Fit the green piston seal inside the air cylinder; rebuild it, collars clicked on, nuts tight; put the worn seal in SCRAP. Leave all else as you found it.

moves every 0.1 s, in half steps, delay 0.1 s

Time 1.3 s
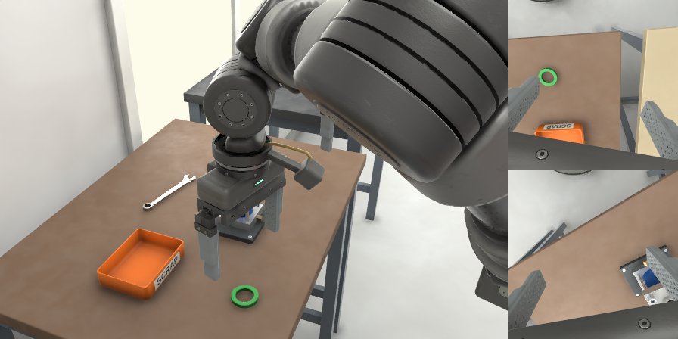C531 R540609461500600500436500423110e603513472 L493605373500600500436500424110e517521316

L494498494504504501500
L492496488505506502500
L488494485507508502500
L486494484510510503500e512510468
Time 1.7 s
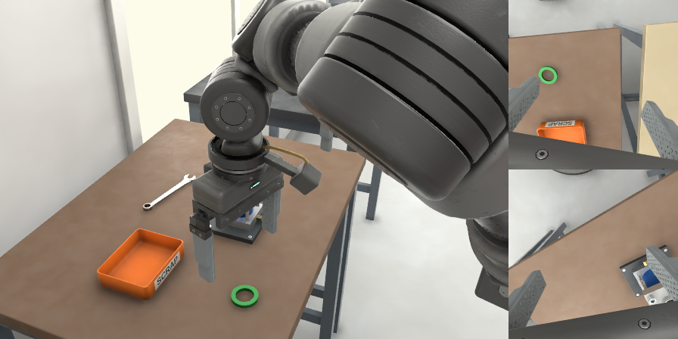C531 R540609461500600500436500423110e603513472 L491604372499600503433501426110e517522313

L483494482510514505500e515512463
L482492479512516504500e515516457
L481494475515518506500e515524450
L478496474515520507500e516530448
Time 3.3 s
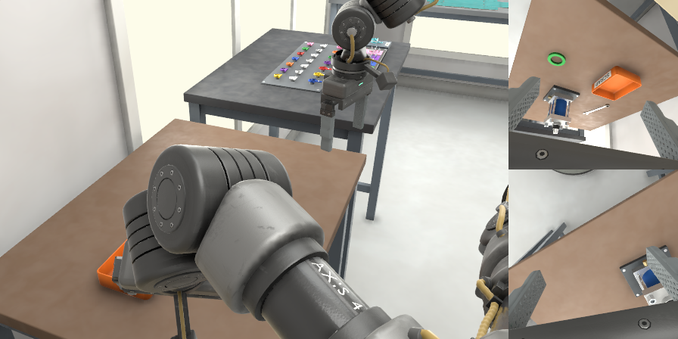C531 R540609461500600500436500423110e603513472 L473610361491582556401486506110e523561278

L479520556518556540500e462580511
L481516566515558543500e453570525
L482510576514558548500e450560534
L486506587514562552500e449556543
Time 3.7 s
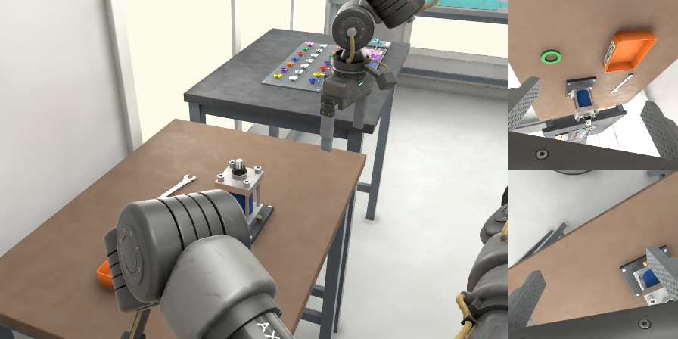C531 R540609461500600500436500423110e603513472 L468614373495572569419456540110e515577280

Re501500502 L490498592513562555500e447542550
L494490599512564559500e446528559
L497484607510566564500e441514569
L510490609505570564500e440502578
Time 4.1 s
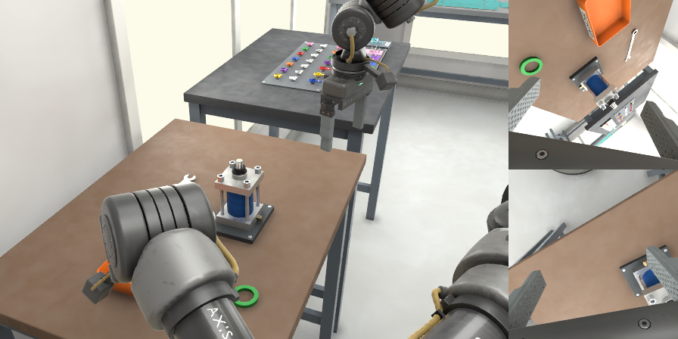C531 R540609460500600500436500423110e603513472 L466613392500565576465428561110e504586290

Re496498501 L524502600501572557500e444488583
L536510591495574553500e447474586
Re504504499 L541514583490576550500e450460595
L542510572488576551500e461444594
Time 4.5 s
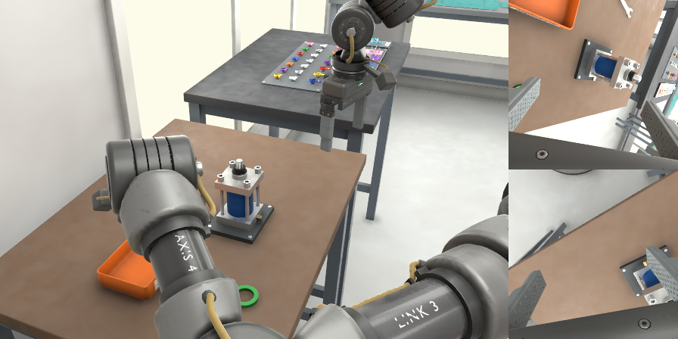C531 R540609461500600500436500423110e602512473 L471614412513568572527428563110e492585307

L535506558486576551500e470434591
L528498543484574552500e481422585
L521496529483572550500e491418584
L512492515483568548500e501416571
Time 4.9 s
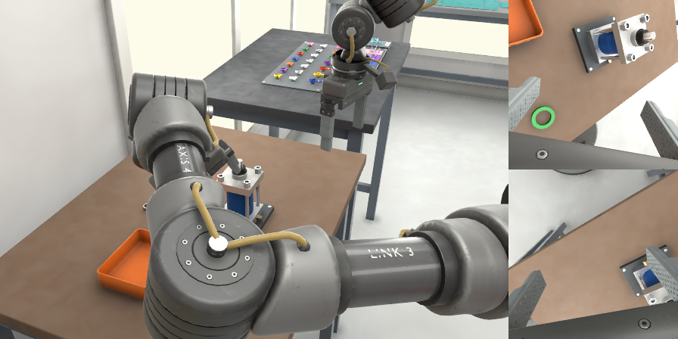C531 R540609461500600500436500423110e603513472 L477615423521579557574449544110e485572326

L506492500483566542500e510418560
L502492489481564538500e516422552
L500492481481560532500e519430542
L496490476482556527500e521436537
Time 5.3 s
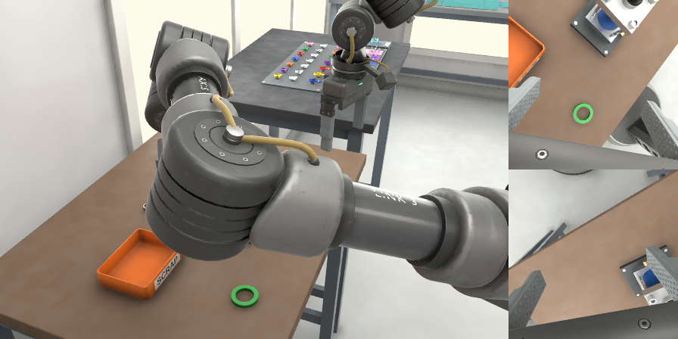C531 R540609461500600500436500423110e603513472 L479614423516592535598482502110e487555338

L495488472483552523500e523440530
L491486469484548520500e526444525
L489482468485544518500e527446522
L489480468484538516500e526452521
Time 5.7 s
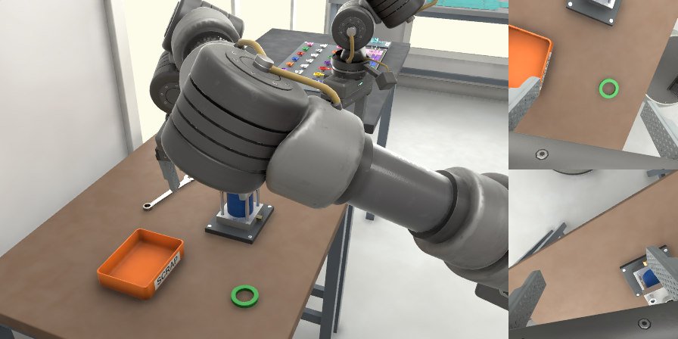C531 R540610461500600500436500423110e603513472 L477611417511598519595496468110e491543345

L488478470486534513500e525456517
L488478472487530511500e524460515
L491478474489526510500e523464511
L491480474490522508500e522470509
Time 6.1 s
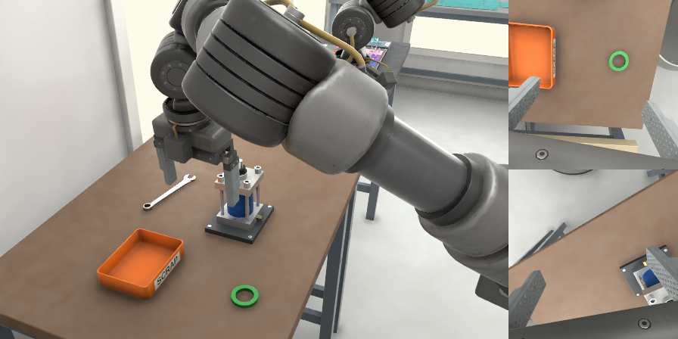C531 R540609461500600500436500423110e603513472 L475607411505600508585500447110e497533348

L492482477492518507500e520474508
L493484481491514505500
L495486487493512505500
L497490491497508503500
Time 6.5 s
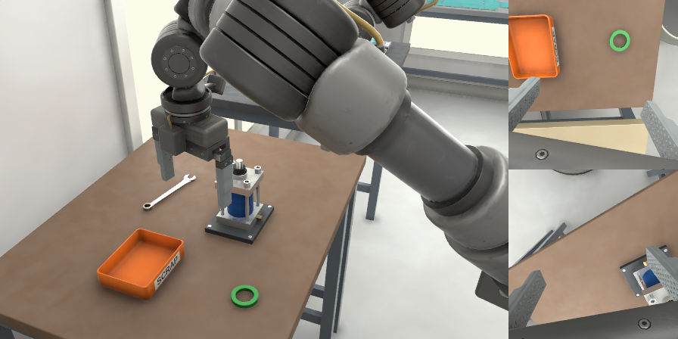C531 R540609461500600500436500423110e603513472 L473603407501600501577500436110e501528350

L498494494498504501500
L499498496498502501500
hold
hold
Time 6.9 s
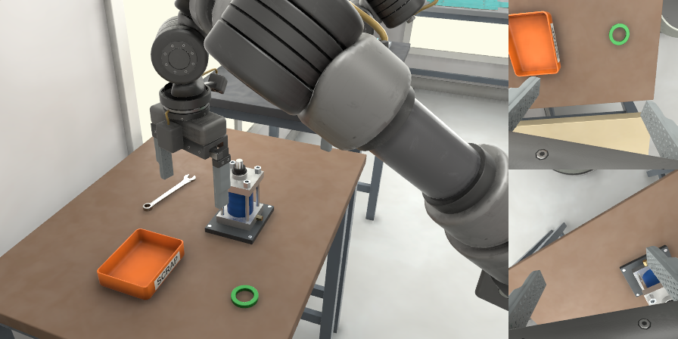C531 R540609461500600500436500423110e603513472 L473602405500600500575500434110e502527350

hold
B504500500
B515500502
B531500504
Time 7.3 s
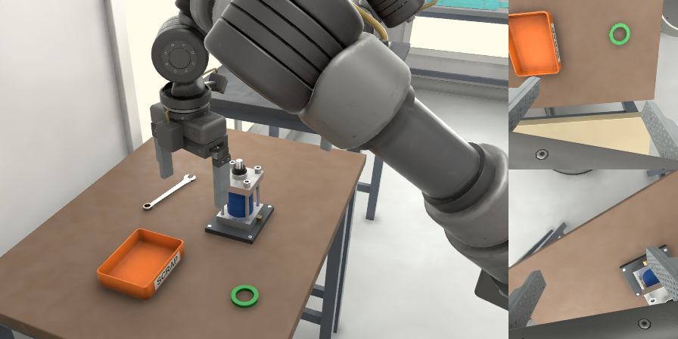C531 R540609461500600500436500423110e602513472 L473602406500600500575500434110e501527350

B541500506
B542500506
B530500505
B514500503
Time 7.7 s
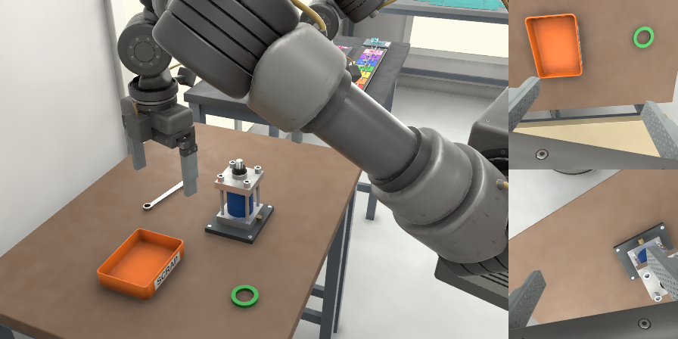C531 R525610471501600499437500423110e590513481 L459603415500600500576499435110e491527358

hold
hold
hold
hold
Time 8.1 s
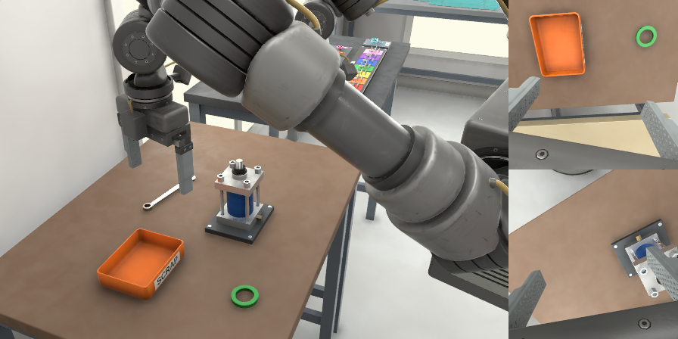C531 R526608470500600500437500422110e587513483 L460601413499600500576501435110e488527359

hold
hold
hold
hold
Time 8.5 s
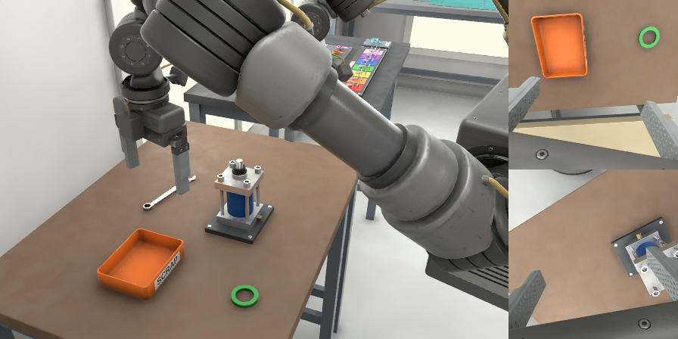C531 R524610471500600500437500422110e587513484 L458603415500600500576500435110e488527360

hold
R496504506498502501460 L500502506500500500460
R491512516494518506500 L508508529500502500460
R486522528486536515500 L525514555500506500460
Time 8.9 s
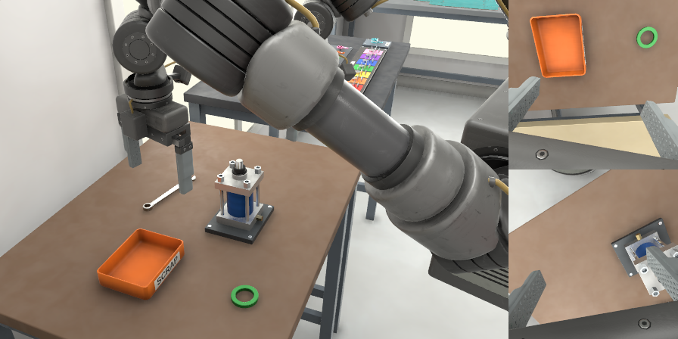C531 R524610471499600499436499423107e587513484 L459602415500600500576500435104e488527360

R480536545474560524500 L543518587500510500460
R472546560463576528500e523560651 L551520609500512500460
R467552569452584527500e532586671 L553520621500512500460
R463554572445586525500 L553520621500512500460
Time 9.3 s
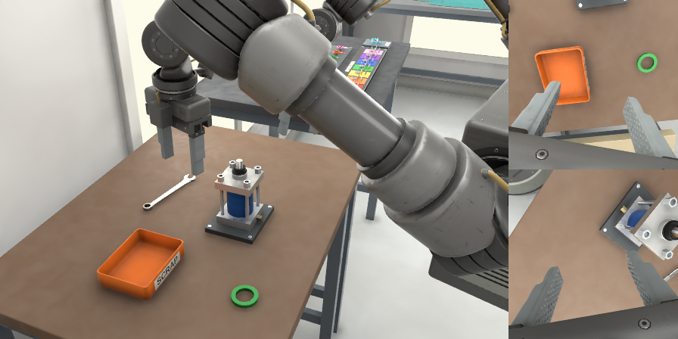C531 R519617481480597484411475461070e589520505 L467606433500600500572500430061e488527372

R465552569440584521500 L556520618500512500467
R466548567434580517500 L558522618500512500500
R466548567425576511500 L556528618502512499500
R465548569422570508500 L552536613502512499500
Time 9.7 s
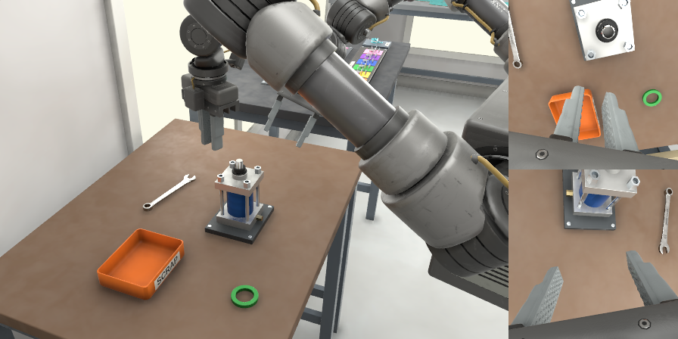C531 R512628495452580464413461530070e599543536 L478611458500600499565500424021e492530395

R469544568423560503500 L538548584500510500500
R472538560427550502500 L524556551500508500500
R479528543441536501500 L509556520
R484518527460522501500 L502548506
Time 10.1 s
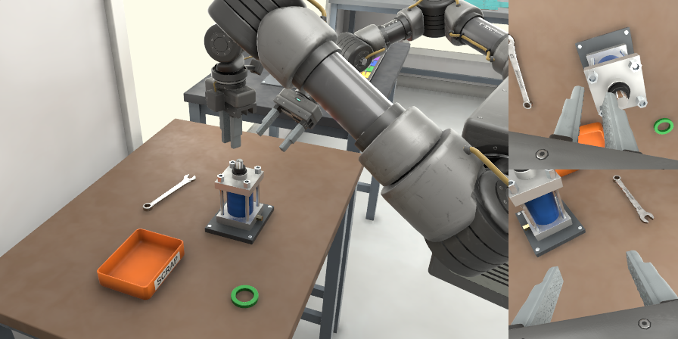C531 R506637508433556451436490576070e610571552 L485621474500600499560499420021e497537412

R491506511481510500500 L499528498
hold
L502500499
hold
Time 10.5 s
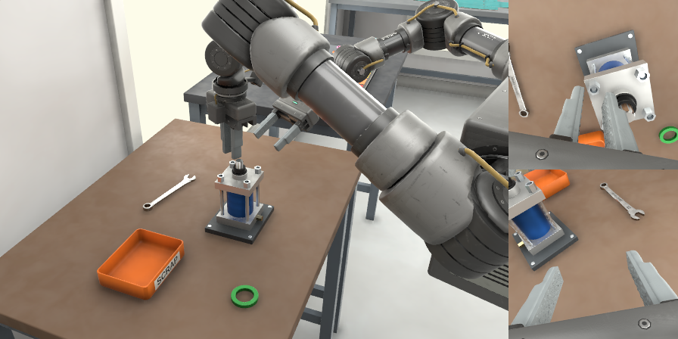C531 R504639511430550449441500581070e612580554 L485626474500600500560500420021e495540413

hold
hold
R499500498
R499500496
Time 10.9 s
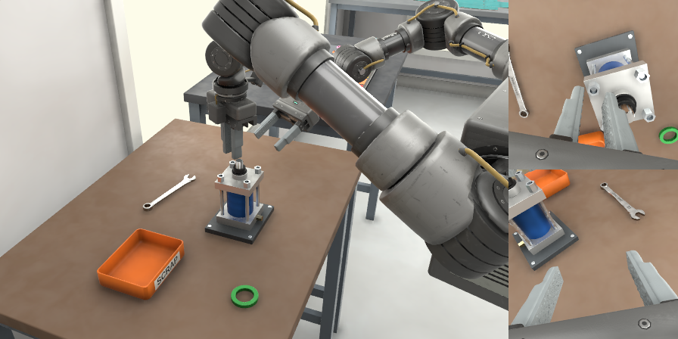C531 R504639511430550449441500581070e612580554 L485626474500600500560500420021e495541413

hold
hold
hold
L499514498
L499528498
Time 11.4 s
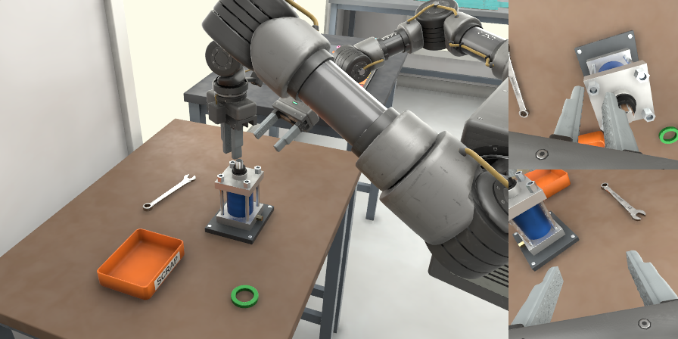C531 R504639510430550449441500581070e612580554 L485626474500600500560500420021e495541413

L499536498
L497532499
L500518500
hold
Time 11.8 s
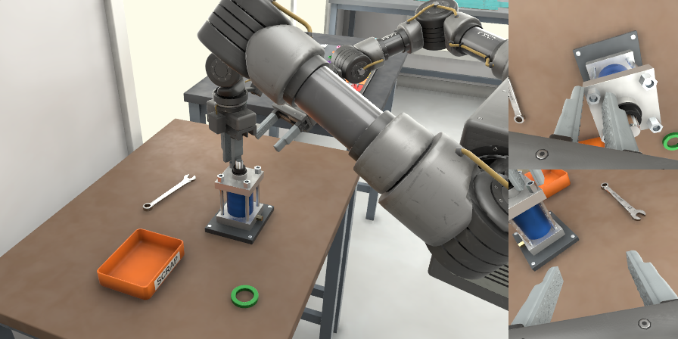C531 R504639510430550449441500581070e612580554 L485632474500600500560500420021e493544414

hold
hold
hold
L499500498500500500479
hold
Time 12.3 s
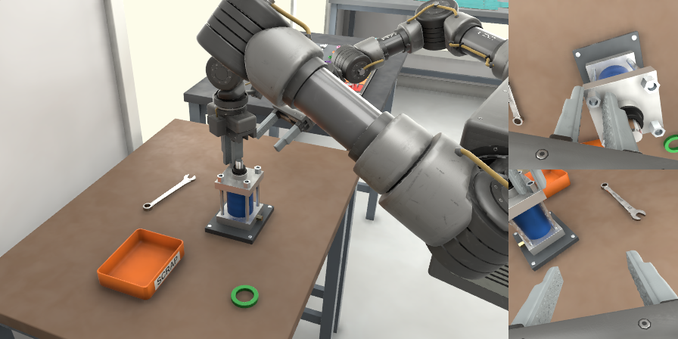C531 R504639510430550449441500581070e612580554 L485633474500600500560500420021e493545414

L500500500
hold
hold
hold
L500500500500462500500
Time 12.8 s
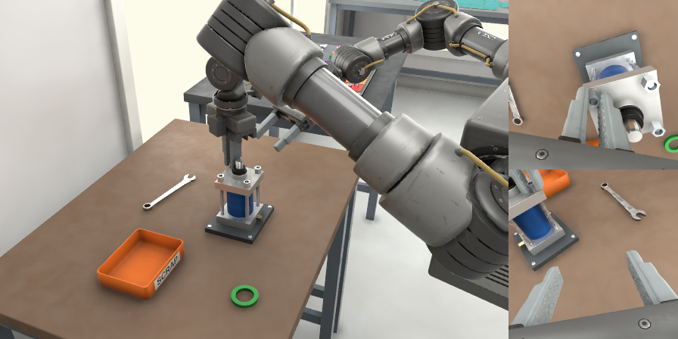C531 R504639510430550449441500581070e612580554 L485633474500600500560500420012e493545414

L500500500500422500500
L500500500502392499500
L500500500502380499500e489516498
L500500500500376500500e497506499
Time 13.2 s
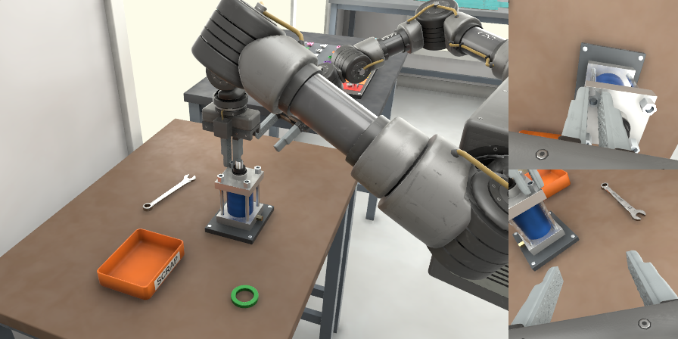C531 R504639510430550449441500581070e612580554 L485633474500600500593500464012e491547413

Re499494498 L500500500500374500500e503498501
L500500500500374500500e500500500
L500500500500374500500e500500500
L498500501500374500500e500500500
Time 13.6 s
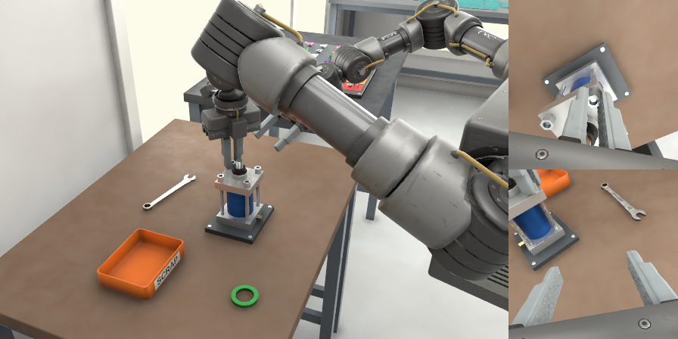C531 R504639510430550449441500581070e612579553 L485633474500600500592500540012e491548413

L498500501500374500500e500500500
L498500501500374500500e500498500
L498500501500374500500e500500500
L498500501500374500500e500500500
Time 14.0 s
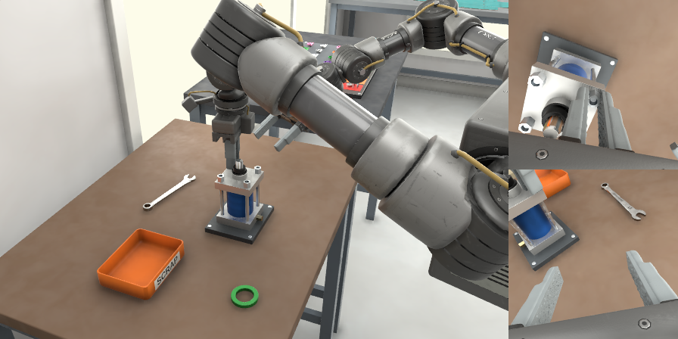C531 R504639510430550449441500581070e612579553 L486633474500600500516500599012e491548413

L497500499500374500500e500500500
L497500499500374500500e500500500
L497500499500376500500e501500502
L499500498500374500500e501500502
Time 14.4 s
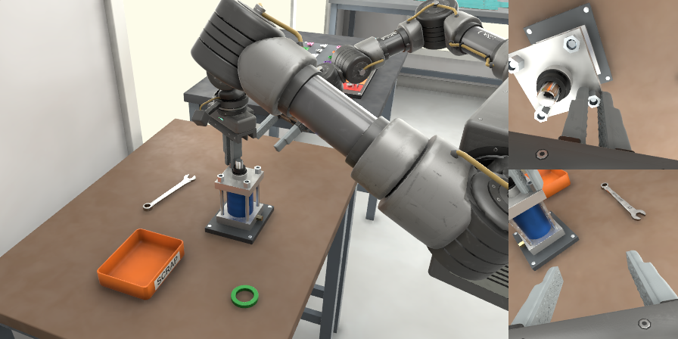C531 R504639510430550449441500581070e612579553 L485633474500600500442500582012e491548413

L499500498500374500500e501500502
L499500498500376500500e503496501
L499500498500376500500e501500502
L499500498500380500500e501500502
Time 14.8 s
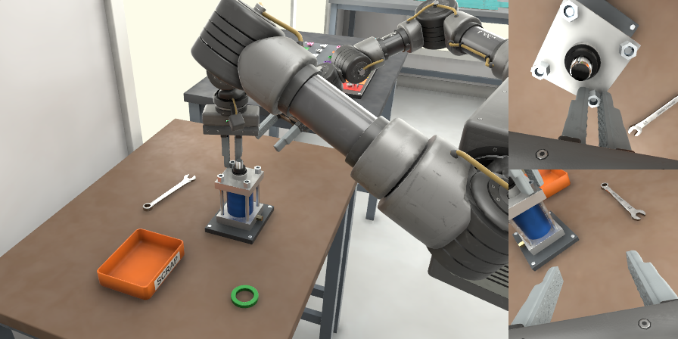C531 R504639510430550449441500581070e612579553 L485633474500600500400500508012e491548413

L499500498500394500500
L499500498500434500500
hold
hold
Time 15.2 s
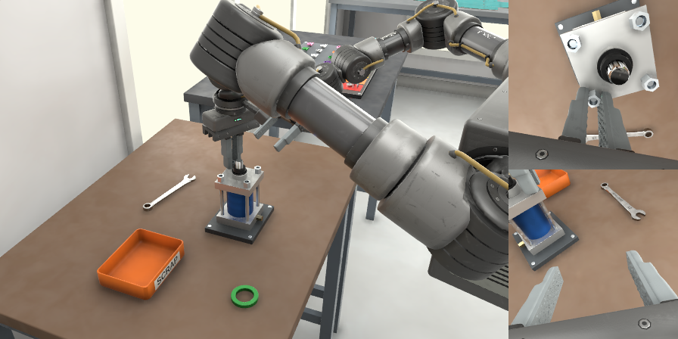C531 R504639510430550449441500581070e612579553 L485633474500600500420500440012e490549413

hold
L501500497500506500510
L501500497500518500509
L501500497500550500500
L501500497500582500500e511480501
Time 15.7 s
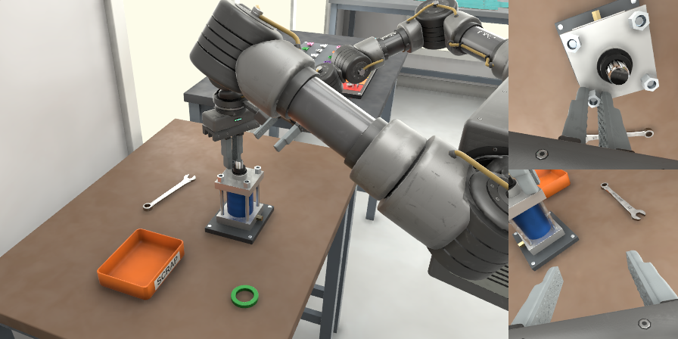C531 R504639510430550449441500581070e612579553 L485633474500600500418500443012e490549413

L500500500500606500500
L501498502500620500500
L500500500500624500500e518474504
L500498500500626500500
